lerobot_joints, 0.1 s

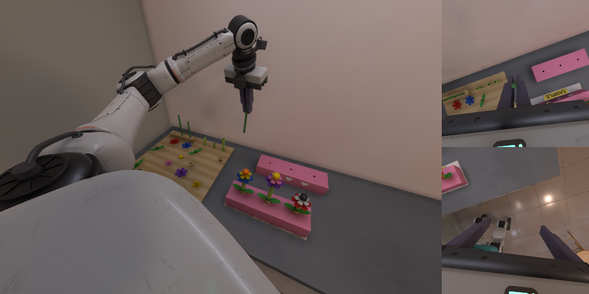R joints -29 130 55 112 128 -92 51, 365 -246 339, 0 0 -100, 0 -100 0, 128. L joints 90 62 -66 87 76 -98 35, 555 435 279, 33 9 -94, 25 -97 -1, 7. Torso joints 391. Base. Head 51 40. Camera 124 66 550, 48 60 -64, 78 -63 0
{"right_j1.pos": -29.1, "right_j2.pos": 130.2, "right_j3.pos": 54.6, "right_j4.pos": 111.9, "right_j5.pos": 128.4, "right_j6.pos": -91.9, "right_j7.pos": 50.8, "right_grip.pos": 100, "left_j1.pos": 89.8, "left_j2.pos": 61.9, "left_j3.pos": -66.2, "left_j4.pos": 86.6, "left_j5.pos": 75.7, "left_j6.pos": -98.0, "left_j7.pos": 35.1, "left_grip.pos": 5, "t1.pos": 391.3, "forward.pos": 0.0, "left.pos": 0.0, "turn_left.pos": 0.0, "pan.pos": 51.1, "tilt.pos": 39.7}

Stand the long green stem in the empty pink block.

{"right_j1.pos": -29.1, "right_j2.pos": 130.1, "right_j3.pos": 54.5, "right_j4.pos": 111.9, "right_j5.pos": 128.4, "right_j6.pos": -91.8, "right_j7.pos": 50.7, "right_grip.pos": 100, "left_j1.pos": 87.4, "left_j2.pos": 56.7, "left_j3.pos": -66.5, "left_j4.pos": 87.1, "left_j5.pos": 74.4, "left_j6.pos": -95.6, "left_j7.pos": 36.9, "left_grip.pos": 0, "t1.pos": 391.4, "forward.pos": 0.0, "left.pos": 0.0, "turn_left.pos": 0.0, "pan.pos": 51.0, "tilt.pos": 39.7}
